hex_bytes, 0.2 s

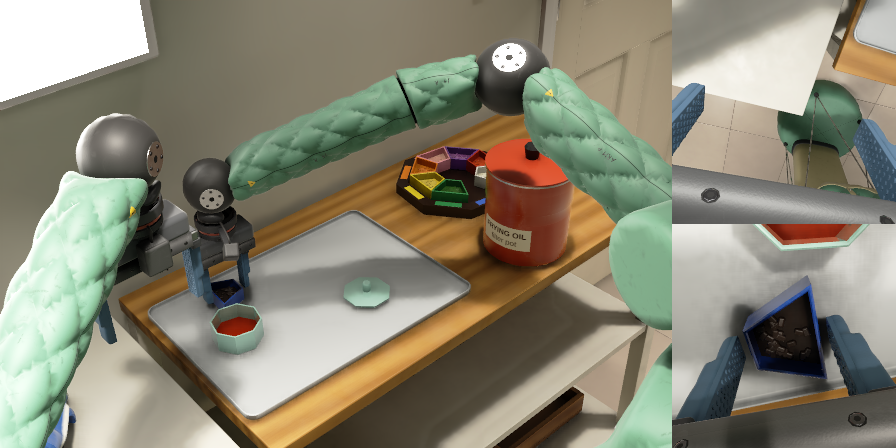R -236 946 1189, 0 100 0, -81 0 -58, 61. L -249 664 800, 0 100 0, 75 0 66, 110. Camera 982, -3 57 82, 100 5 0

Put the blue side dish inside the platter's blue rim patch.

8037FA83080080080071F800800800800800800000
